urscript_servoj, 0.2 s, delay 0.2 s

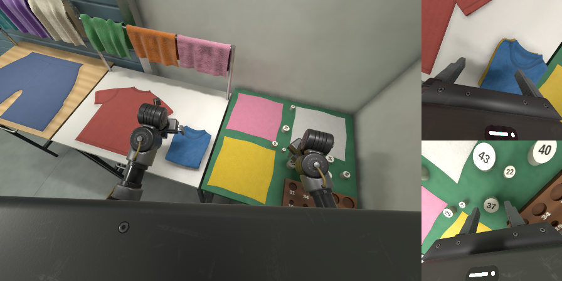R joints -1 15 -10 109 30 -104 36, 410 -347 856, 9 -12 -99, -81 -59 0, 55. L joints 9 2 -14 106 2 -98 12, 505 195 903, 29 0 -96, 0 -100 0, 110. Torso joints 886. Base. Camera 115 2 1563, 48 2 -88, 4 -100 0
servoj([-0.0134, 0.2595, -0.1761, 1.9037, 0.5274, -1.8086, 0.6275]) # right
rq_move(127) # right
servoj([0.1570, 0.0404, -0.2421, 1.8559, 0.0346, -1.7092, 0.2105]) # left
rq_move(0) # left
set_torso([0.886])
set_base([0.000, 0.000, 0.0000])

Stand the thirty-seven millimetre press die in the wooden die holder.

servoj([-0.0270, 0.2107, -0.1472, 1.8222, 0.5318, -1.7114, 0.5834]) # right
set_base([0.000, 0.000, 0.0003])
